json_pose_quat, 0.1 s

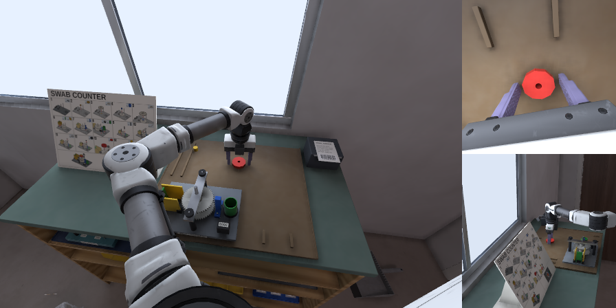R 759 -249 27, 1 0 -100, -39 -92 0, 70. Base. Head -20 43. Camera 248 -28 594, 68 -25 -69, -34 -94 0
{"arm": {"position": [0.759, -0.249, 0.027], "rotation": [0.000, -0.980, 0.199, -0.003], "gripper": 0.070}, "base": [0.000, 0.000, 0.000], "head": [-0.350, 0.758]}

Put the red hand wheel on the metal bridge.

{"arm": {"position": [0.759, -0.249, 0.026], "gripper": 0.030}, "head": [-0.352, 0.758]}
